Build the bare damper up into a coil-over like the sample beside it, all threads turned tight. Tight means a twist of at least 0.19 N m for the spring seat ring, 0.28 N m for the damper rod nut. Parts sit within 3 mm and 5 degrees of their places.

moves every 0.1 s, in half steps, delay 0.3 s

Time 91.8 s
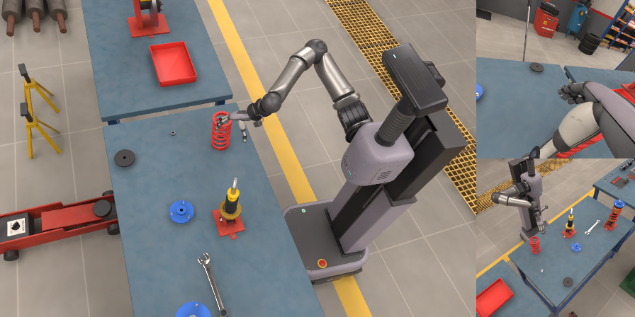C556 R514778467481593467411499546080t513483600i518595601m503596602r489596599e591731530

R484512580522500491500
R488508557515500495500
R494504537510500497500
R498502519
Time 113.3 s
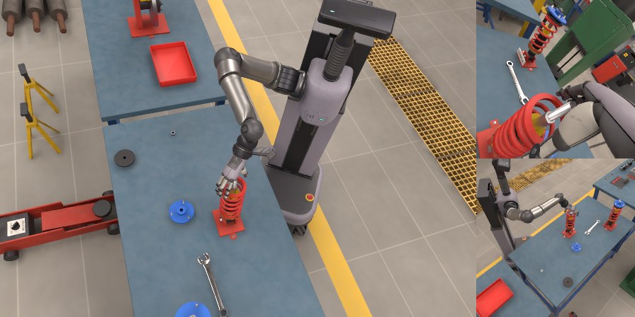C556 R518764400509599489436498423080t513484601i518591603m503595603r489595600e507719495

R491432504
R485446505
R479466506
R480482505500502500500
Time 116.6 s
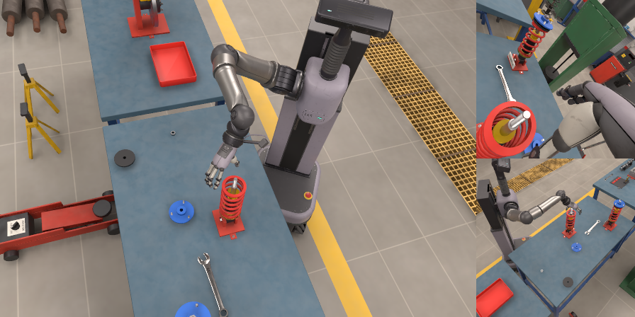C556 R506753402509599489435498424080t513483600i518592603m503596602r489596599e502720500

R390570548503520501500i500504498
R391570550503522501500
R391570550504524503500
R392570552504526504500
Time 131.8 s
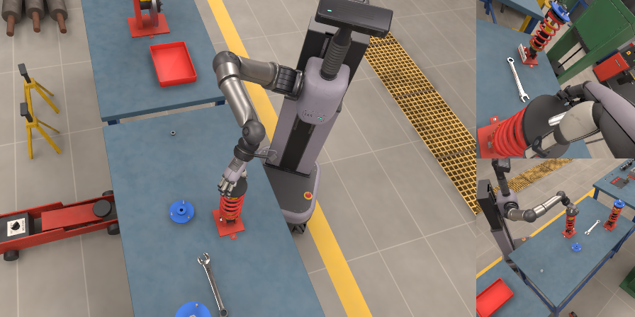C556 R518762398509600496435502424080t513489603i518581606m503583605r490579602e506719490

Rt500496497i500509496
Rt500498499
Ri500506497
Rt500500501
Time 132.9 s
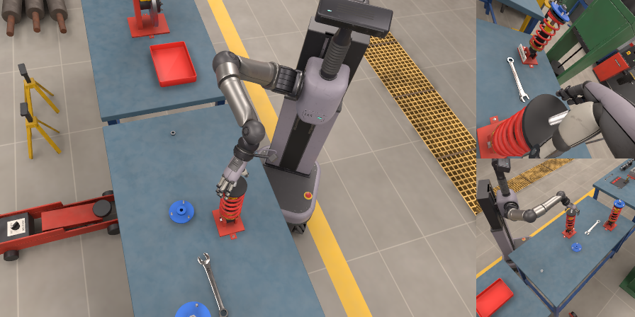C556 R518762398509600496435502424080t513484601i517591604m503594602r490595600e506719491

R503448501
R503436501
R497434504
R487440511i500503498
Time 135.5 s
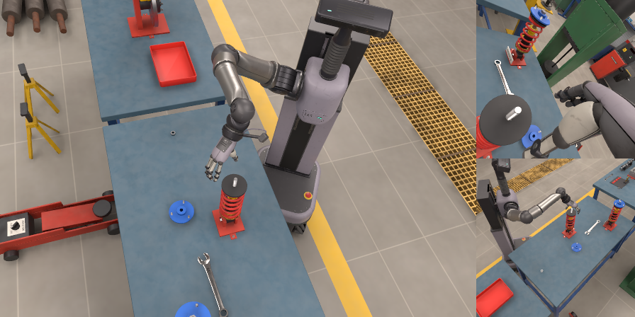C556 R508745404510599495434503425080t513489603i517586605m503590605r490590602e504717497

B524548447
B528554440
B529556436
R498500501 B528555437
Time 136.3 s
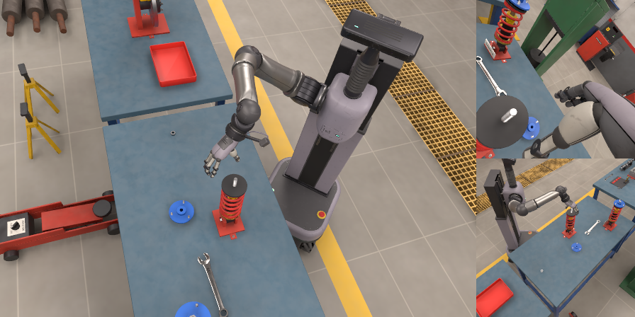C556 R508745406508599492418503443080t513489603i517586605m503590605r490590602e526717497

hold
hold
hold
hold
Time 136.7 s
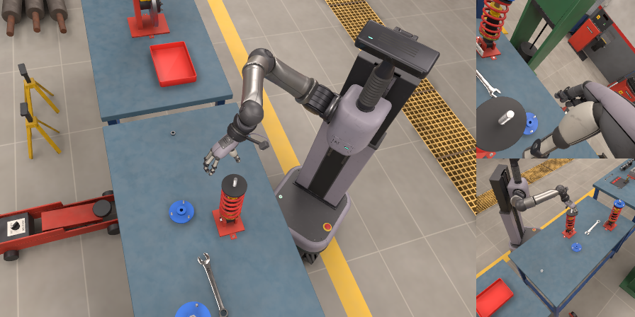C556 R507745406507599492412503453080t513489603i517586605m503590605r490590602e535717496

hold
hold
hold
hold
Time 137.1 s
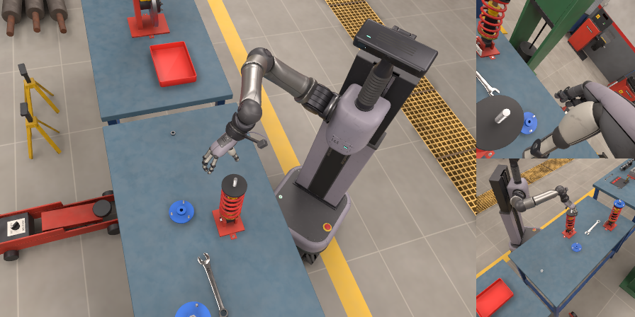C556 R506745407508599491412503453080t513489603i517586605m503590605r490590602e535717496

R498504501t499513501i501493500m500491500r500492500
R490510503501500502500t499517501i501489500m500488500r500488500
R479522506504500503500m500488500r500489500
R464534509t500512500i500490499m500488500r500489500
R448550512506500504500t500505500i500494500m500488500r500488500
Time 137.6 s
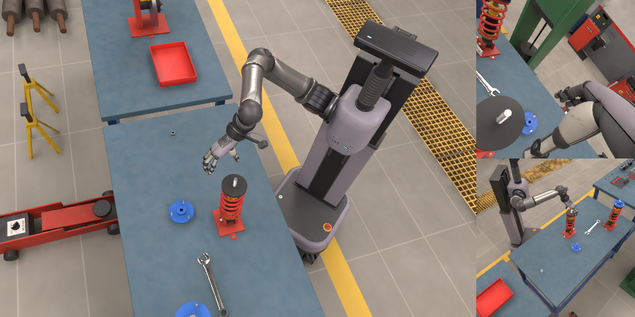C556 R507746407508599491412503452077t513495604i518583606m503586605r490586602e535717496

R435564517506500504500t500506500i500494500m500493500
R423578520504500504500i500495500m500495500r500495500
R417586521t500504500i500498500m501500500r500498500
R415592522499498503500t501511499i500494500m500497500
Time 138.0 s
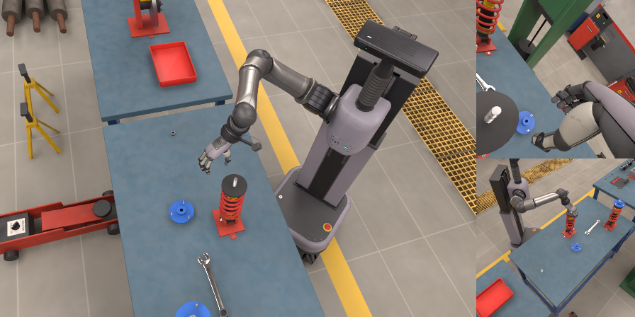C556 R501751408506600493412502452051t513508604i518572605m503572605r490573602e533719496

R415596522496496500500t500504500i500497500m500498500
R420600519493496499500t501512498i500492499m500495499
R426604517492496497500t500495501i500502500m500499500
R439606508492498497500
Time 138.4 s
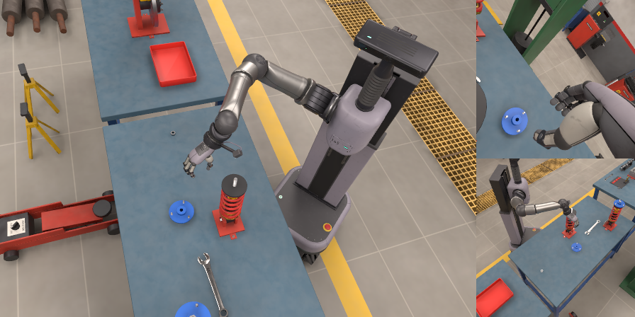C556 R488764412505600495412502452042t513513604i518567605m504569605r490568602e530726497

R452608497
R471610486499504503500m500501500
R486612476504506504500
R499610467508510507500
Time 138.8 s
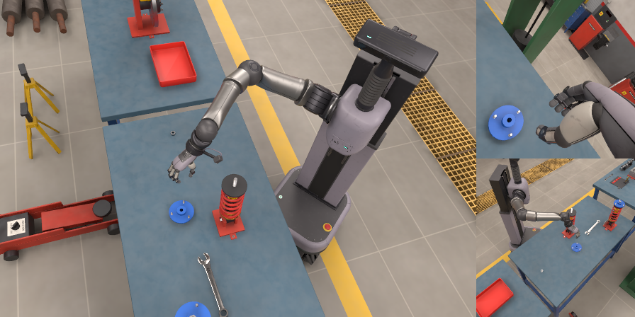C556 R475782415507599492413501450037t513516604i518565605m503566605r490568602e527734497

R508604462510510506500
R514590464510510506500
R514572471507508505500
R512550479504506504500
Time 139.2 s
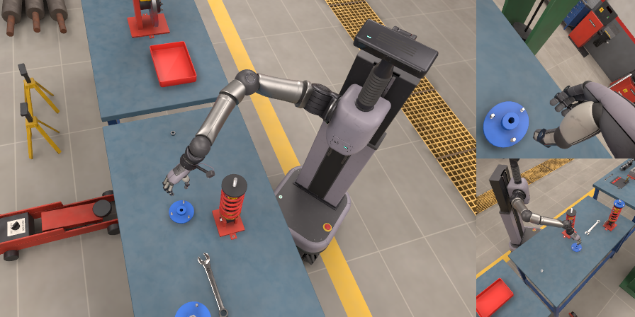C556 R470801411505600493412501453041t513512605i518567605m503567605r490568602e526739489

R509532487504504503500
R505516493
hold
hold
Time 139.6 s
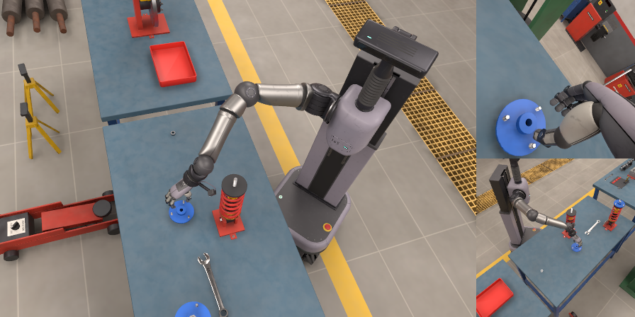C556 R472815406502600497410500457041t513512605i518567605m503567605r490568602e526742479

hold
hold
hold
R501496502
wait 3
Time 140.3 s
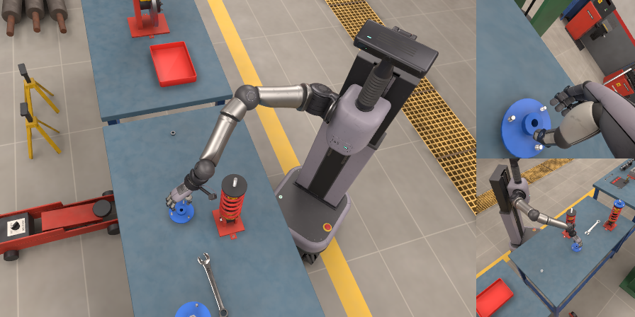C556 R472817405501600498409500458041t513512605i518567605m503567605r490568602e526743477

hold
R503502501
R503508501501502502500
R503520501501504502500
R503530501501506502500
R503538501
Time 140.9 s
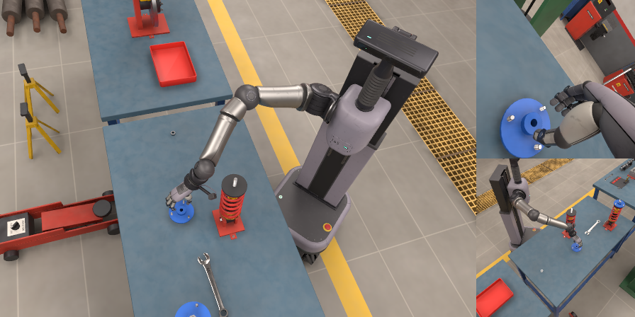C556 R472817406501600498409500458041t513512605i518567605m503567605r490568602e526743477

R504542498498504501500
R503536496
R504530496
R503518496
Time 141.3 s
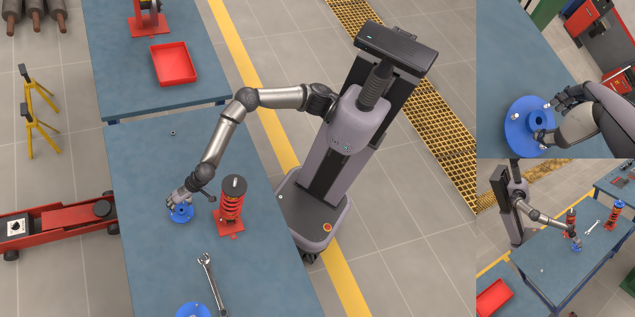C556 R472821406501600499408500460041t513512605i518567605m503567605r490568602e527745476

R504510498
hold
hold
R502502499
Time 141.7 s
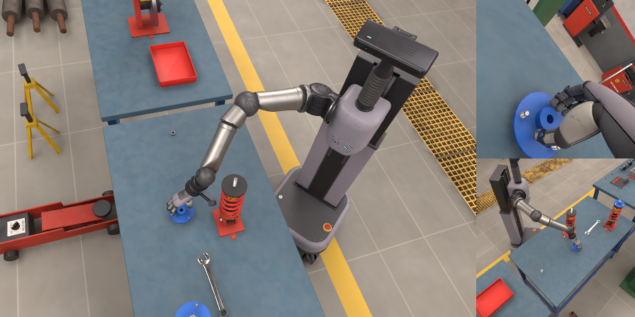C556 R473827405500600498408500461041t513512605i518567605m503566605r490568602e527747473

Rt500505499i500496500m500497500r500496500
Rt500506499i500495500m500496500r500495500
Rm500496501r500495500
Rt500504500i500495500m500496500r500495500
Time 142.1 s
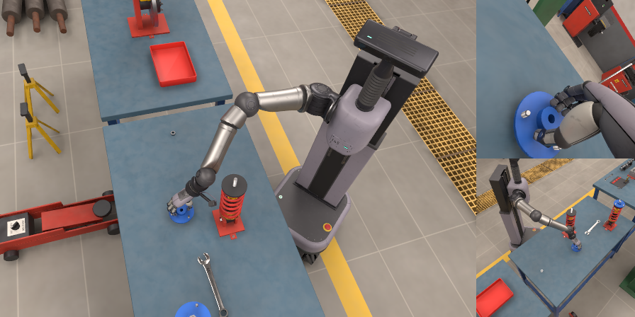C556 R473827405500600498408499461040t513513605i518566605m503565605r490567602e527748473

Rt500499500i500495500m500495500r500495500
Ri500495500m500495500r500495500
Rt499500500i499500500m501500500r500495500
Rt501512498i500496499m500498499
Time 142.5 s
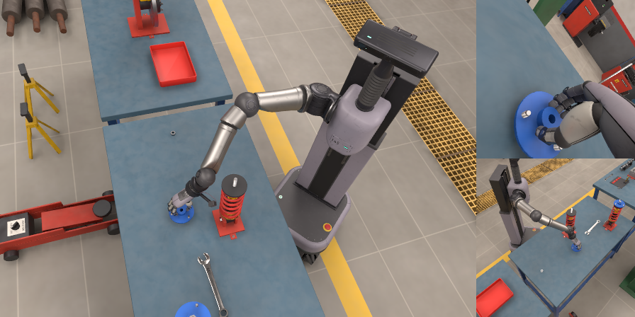C556 R473828405500600498408499461031t513517604i518561605m503561605r490561602e527748473

Rt502524494i499491497m500496498
Rt503529491i500485496m500493498
Rt501519495i500490497m500494498
Ri500489497m501493498r500498500
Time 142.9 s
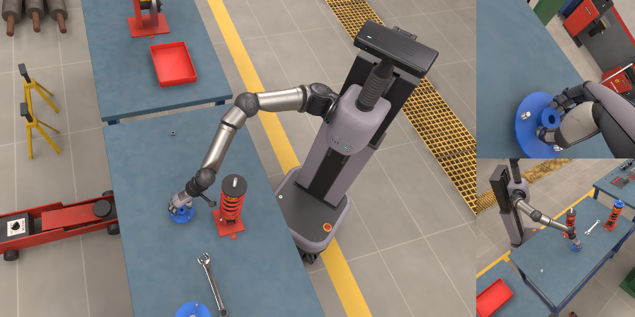C556 R473828405500600498408499461029t513518604i518559605m503560605r490556602e527748473

hold
hold
R503492501
R503486501
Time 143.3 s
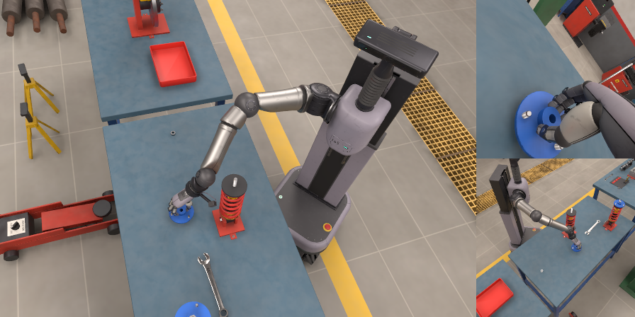C556 R473828405500600498408499461028t513519604i518559605m503561605r490554602e527748473

R501472502
R498454501500502500500t502521494i499488497m500492498
R491430500t502524492i499486496m500491497
R487408500500504500500t502526491i499484496m500490497
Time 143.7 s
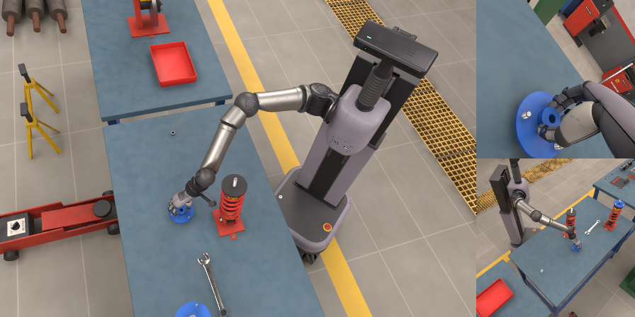C556 R473827405500600498408500461028t513519604i518559605m504561605r490554602e527747473

R479388502
R476376501500504500500t503527490i499483495m500488496r500499500
R479370504500504500500t503527491
R487366504
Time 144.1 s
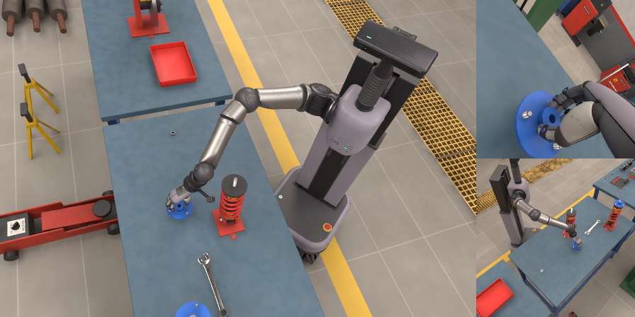C556 R471817405501600498407500463027t513520604i518559605m503561605r490554602e527744475

R504366504501500502500r500495498
R523366506501496502500
R547368506501490502500
R563370506500488500500t500527490r500498499
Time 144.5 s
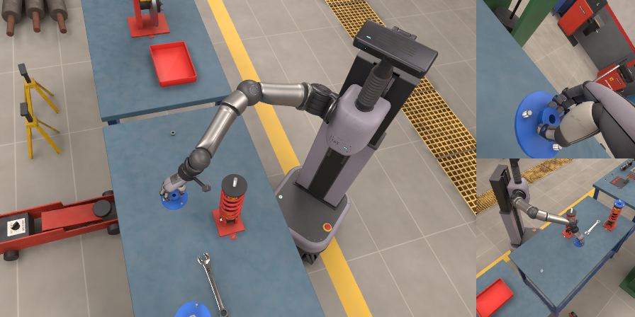C556 R467796405501600498407500464027t514520604i518559605m502560605r490553603e528737478

R574372506500484500500
R579372506500484500500
R581374506500484500500
R583374506500484500500
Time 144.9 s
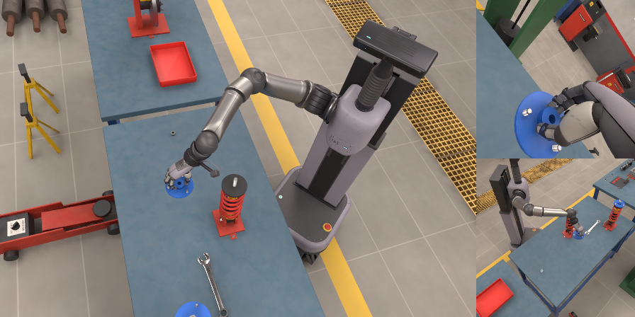C556 R474775406500600498408500460026t515520604i518558605m502560605r489552602e530728483

R589380503500484500500
R591388499500482500500
R594400496500484500500
R592414492500484500500
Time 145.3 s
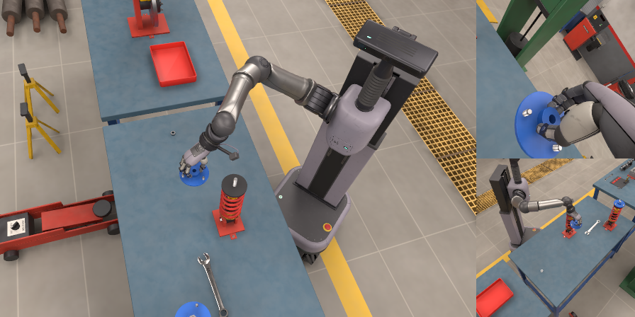C556 R489752407500600498413499450026t514520604i518558605m502560605r489552602e534719491

R585432491500488500500
R573450490500490500500
R555466493t499527490m502489496r501498500
R537478493502496499500
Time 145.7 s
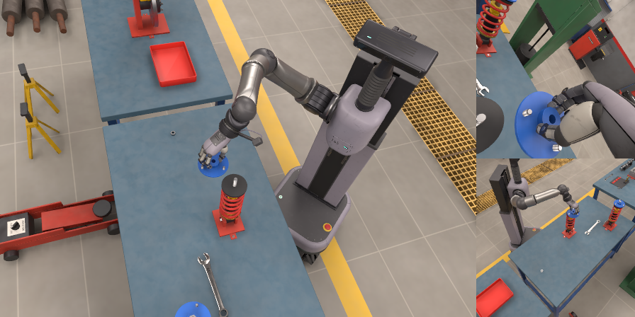C556 R503738406500600498418499443026t514520604i518558605m502560605r489552602e537713492

R521486496
R513492498500498500500
hold
hold
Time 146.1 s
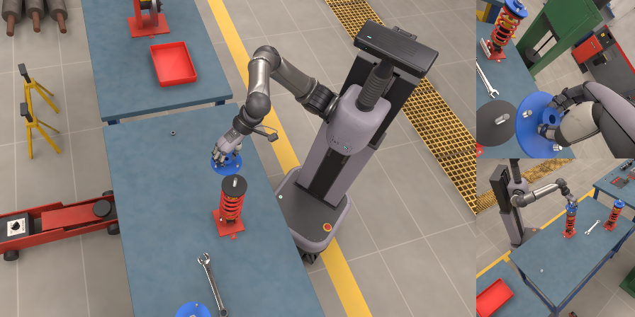C556 R511734405501600499420500440026t513520604i519558605m503560605r490553602e539711492

hold
R505500497
R510506493
R520516486501500502500
R530524479
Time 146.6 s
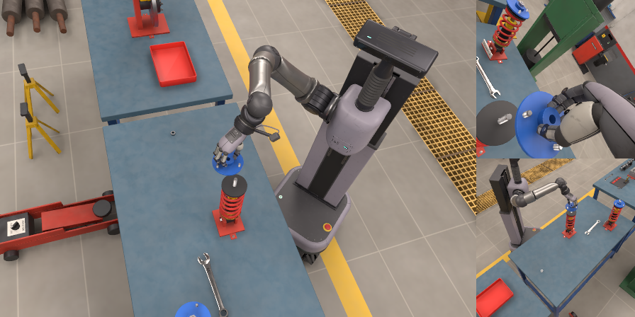C556 R511734405501600498420500440026t513520604i519558605m503560605r490553602e539711492

R537532475504498503500
R537534475
R530532479
R522526485e493508490
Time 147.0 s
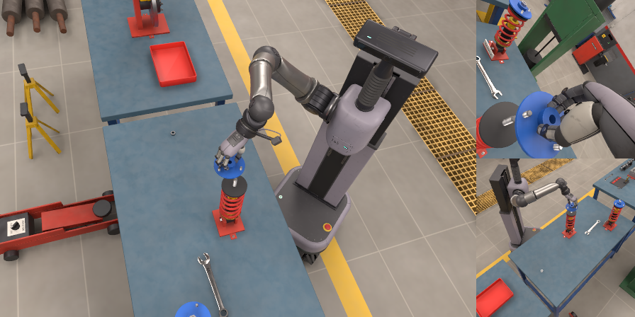C556 R514737402500600499420499440026t513520604i519558605m503560605r490553602e539711490

R514516493e493508495
R508508498
hold
R503498501
